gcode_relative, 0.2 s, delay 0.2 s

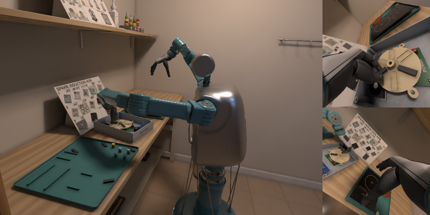R 425 -121 330, 0 0 -100, 100 0 0, 96, tips 15 -12 123, 21 106 124, 4 106 125. L 645 120 52, 0 -3 -100, -33 94 -3, 9, tips 16 -33 125, 24 -57 126, 7 -57 125. Base. Camera 82 1102 529, 24 -92 -32, -96 -27 6

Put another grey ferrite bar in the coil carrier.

T2 G91 G1 X-0.6 Y0.5 Z-0.1 A0.0 B0.0 C0.0 S0.0
